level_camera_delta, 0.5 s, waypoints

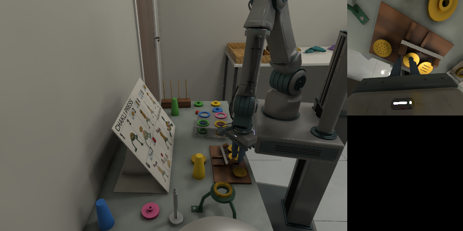R 224 569 657, 0 100 0, -47 0 88, 21. Base. Camera 607, -2 50 87, 100 4 0

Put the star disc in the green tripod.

R508500491500500500500 B500500500
